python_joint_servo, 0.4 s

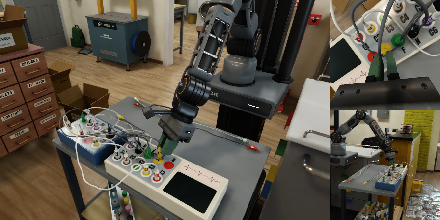R joints -4 40 102 -45 18 67, 604 -5 932, 43 -19 -88, -39 -92 1, 11. Torso joints 558. Base. Camera 1004 283 1372, -69 -50 -53, -59 81 1
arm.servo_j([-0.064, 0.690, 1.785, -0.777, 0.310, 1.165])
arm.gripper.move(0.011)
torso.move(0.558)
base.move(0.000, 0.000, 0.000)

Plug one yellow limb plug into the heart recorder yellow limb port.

arm.servo_j([-0.107, 0.642, 1.881, -0.914, 0.298, 1.345])
arm.gripper.move(0.007)
